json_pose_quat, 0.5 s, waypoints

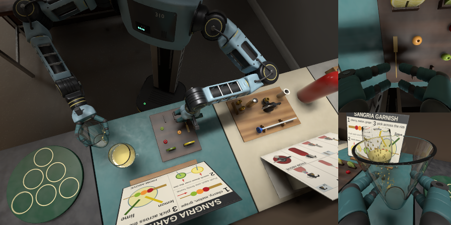R 602 -46 151, 59 72 -36, 79 -60 10, 65, tips 19 -40 131, 19 41 131, -19 40 131, -19 -39 131. L 362 264 53, 0 0 -100, 56 -83 0, 13, tips 19 14 109, 19 -15 109, -19 -15 109, -19 15 109. Camera 620 229 795, -32 -7 -95, -34 94 5
{"right": {"position": [0.602, -0.046, 0.151], "rotation": [0.212, -0.727, -0.392, -0.523], "gripper": 0.065, "thumb": [0.019, -0.040, 0.131], "index": [0.019, 0.041, 0.131], "middle": [-0.019, 0.040, 0.131], "ring": [-0.019, -0.039, 0.131]}, "left": {"position": [0.362, 0.264, 0.053], "rotation": [0.001, 0.956, 0.294, 0.000], "gripper": 0.013, "thumb": [0.019, 0.014, 0.109], "index": [0.019, -0.015, 0.109], "middle": [-0.019, -0.015, 0.109], "ring": [-0.019, 0.015, 0.109]}}

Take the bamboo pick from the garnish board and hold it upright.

{"right": {"position": [0.566, -0.055, 0.072], "rotation": [0.259, -0.727, -0.358, -0.525], "gripper": 0.051, "thumb": [0.019, -0.010, 0.124], "index": [0.019, -0.004, 0.117], "middle": [-0.019, -0.004, 0.116], "ring": [-0.019, 0.005, 0.116]}, "left": {"position": [0.362, 0.265, 0.053]}}
